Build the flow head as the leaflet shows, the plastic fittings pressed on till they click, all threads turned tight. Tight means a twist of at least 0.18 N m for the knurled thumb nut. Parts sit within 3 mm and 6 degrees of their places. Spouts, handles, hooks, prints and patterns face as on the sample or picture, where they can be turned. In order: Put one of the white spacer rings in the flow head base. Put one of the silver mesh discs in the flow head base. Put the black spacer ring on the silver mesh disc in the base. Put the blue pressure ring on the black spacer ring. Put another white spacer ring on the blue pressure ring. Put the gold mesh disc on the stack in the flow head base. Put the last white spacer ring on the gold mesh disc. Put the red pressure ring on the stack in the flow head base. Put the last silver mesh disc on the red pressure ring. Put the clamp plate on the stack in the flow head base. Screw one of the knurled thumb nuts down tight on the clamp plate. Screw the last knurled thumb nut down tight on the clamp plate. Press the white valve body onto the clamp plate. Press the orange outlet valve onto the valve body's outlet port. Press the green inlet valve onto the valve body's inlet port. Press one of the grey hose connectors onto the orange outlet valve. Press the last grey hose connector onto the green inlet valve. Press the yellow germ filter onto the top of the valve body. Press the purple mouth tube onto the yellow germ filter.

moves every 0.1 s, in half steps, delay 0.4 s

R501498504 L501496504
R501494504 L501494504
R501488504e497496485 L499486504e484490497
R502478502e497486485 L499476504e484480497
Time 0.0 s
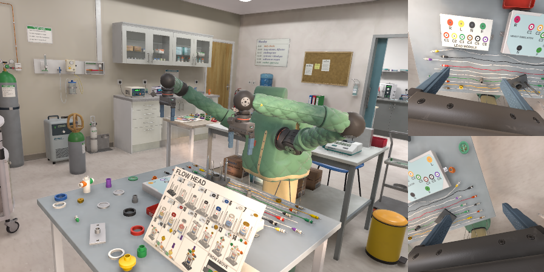C513 R447578674500600500440500580110e457542799 L540588560500600500440500580110e665554575

R502468502e497476485 L501468504e484470497
R501462504e497470485 L502462502e486464497
R501452504e497464485 L502452502e484458497
R499446504e497460483 L501444504e482456499
R500448502e497462483 L499446504e482456499
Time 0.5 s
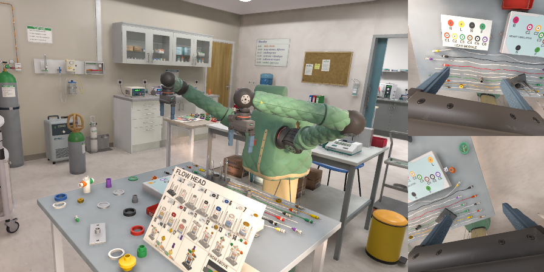C513 R447575674500600500440500580110e457540799 L540585560500600500440500580110e665552575

R502452502e497464483 L499450504e482456499
R501454504e497464485 L502454502e484458499
R499456504e497464485 L502456502e484460497
R501458504e497466485 L501458504e484462497
R502458502e497466485 L499458504e484460497
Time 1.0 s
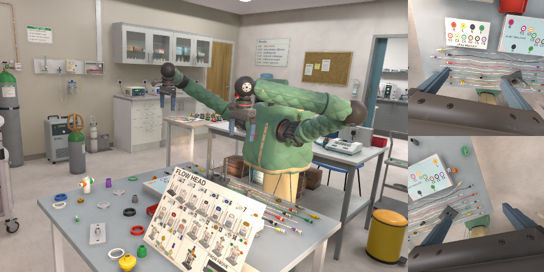C513 R447563674500600500440500580110e457529799 L540572560500600500440500580110e665541575

R501456504e497466485 L501456504e484458497
R499456504e497464485 L501454504e484458497
R499456504e497464485 L501454504e482458497
R501458504e497464483 L499456504e482458497
R502456502e497464483 L499454504e482458497
